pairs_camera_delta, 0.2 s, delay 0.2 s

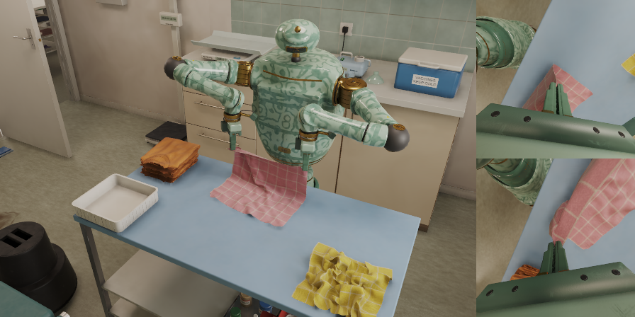R -22 -49 1704, 0 87 49, 23 48 -85, 2. L 251 32 1557, -1 87 49, -15 48 -86, 2. Base. Camera 1001, -2 -85 -52

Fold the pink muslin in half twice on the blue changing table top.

R: position x=+16 y=+0 z=+26 rotation rx=+1.6 ry=+0.8 rz=-0.5 grip=-1 | L: position x=+9 y=+3 z=+17 rotation rx=+0.8 ry=+0.3 rz=-0.4 grip=+1
